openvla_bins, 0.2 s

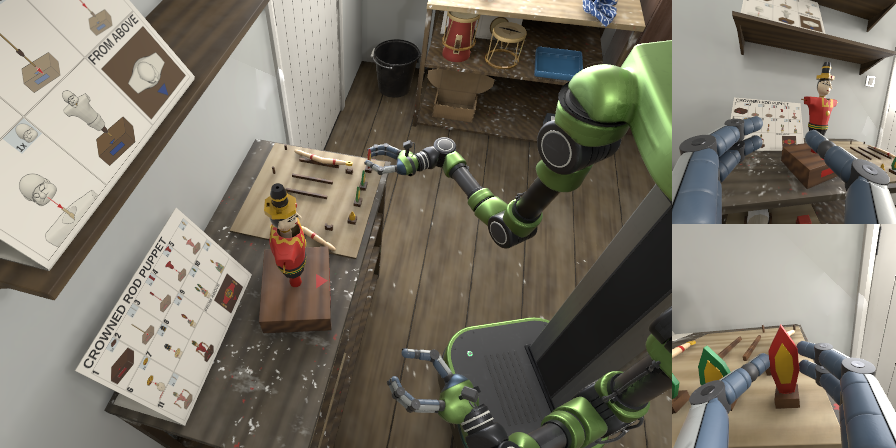R 114 -215 1488, -97 -17 19, 25 -78 58, 28, tips 0 -23 146, 12 22 147, -12 23 147. L 129 281 886, -88 -45 14, 45 -72 52, 46, tips 0 32 146, 12 -31 147, -12 -31 146. Base. Camera 1877, -4 -60 -80

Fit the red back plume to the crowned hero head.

128 128 127 128 128 128 23 128 134 126 128 123 126 128 123 126 128 128 128 128 128 128 94 128 128 128 128 128 128 128 128 128 128 128 128
